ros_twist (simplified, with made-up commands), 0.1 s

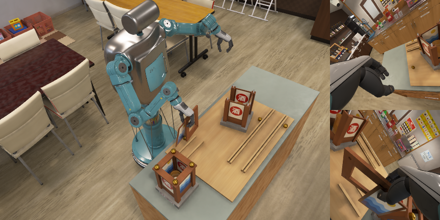R 470 -239 1042, 0 -18 -98, 100 1 0, 14, tips 16 33 124, 21 61 125, 5 62 124. L 440 341 1151, 0 0 -100, -92 -39 0, 30, tips 15 -25 125, 21 -69 126, 4 -69 126. Base. Camera 926 -1004 2101, -42 55 -73, 85 53 -10

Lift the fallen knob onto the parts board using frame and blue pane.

right_twist: {linear: {x: 0.000, y: 0.000, z: 0.000}, angular: {x: 0.00, y: 0.00, z: 0.00}}
right_gripper: {position: 0.001}
right_thumb: {thumb_x: 0.000, thumb_y: 0.000, thumb_z: 0.000}
right_index: {index_x: 0.000, index_y: 0.000, index_z: 0.000}
right_middle: {middle_x: 0.000, middle_y: 0.000, middle_z: 0.000}
left_twist: {linear: {x: 0.000, y: 0.000, z: 0.000}, angular: {x: 0.00, y: 0.00, z: 0.00}}
left_gripper: {position: 0.030}
left_thumb: {thumb_x: 0.000, thumb_y: 0.000, thumb_z: 0.000}
left_index: {index_x: 0.000, index_y: 0.000, index_z: 0.000}
left_middle: {middle_x: 0.000, middle_y: 0.000, middle_z: 0.000}
cmd_vel: {linear: {x: 0.052, y: 0.050}, angular: {z: -0.07}}
